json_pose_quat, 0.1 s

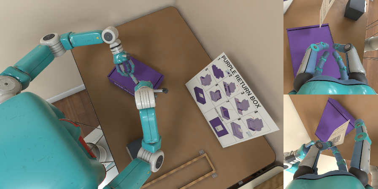R 495 -16 236, 37 44 -82, -91 0 -41, 0, tips 0 -4 122, 76 0 122, 0 5 122, -83 0 119. L 497 109 174, -14 -70 -70, -62 -49 62, 18, tips 0 16 123, 15 0 123, 0 -15 123, -15 0 123. Base. Camera 279 -246 1018, 22 25 -94, 74 -67 -1
{"right": {"position": [0.495, -0.016, 0.236], "rotation": [0.300, -0.706, 0.641, 0.009], "gripper": 0.000, "thumb": [0.000, -0.004, 0.122], "index": [0.076, 0.000, 0.122], "middle": [0.000, 0.005, 0.122], "ring": [-0.083, 0.000, 0.119]}, "left": {"position": [0.497, 0.109, 0.174], "rotation": [0.383, 0.860, -0.330, 0.065], "gripper": 0.018, "thumb": [0.000, 0.016, 0.123], "index": [0.015, 0.000, 0.123], "middle": [0.000, -0.015, 0.123], "ring": [-0.015, 0.000, 0.123]}, "base": [0.000, 0.000, 0.000]}

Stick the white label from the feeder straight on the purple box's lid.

{"right": {"thumb": [0.000, 0.006, 0.117], "index": [0.077, 0.000, 0.121], "middle": [0.000, -0.010, 0.113], "ring": [-0.085, 0.000, 0.118]}, "left": {"position": [0.498, 0.110, 0.173], "middle": [0.000, -0.016, 0.123], "ring": [-0.016, 0.000, 0.123]}, "base": [0.032, -0.004, 0.111]}
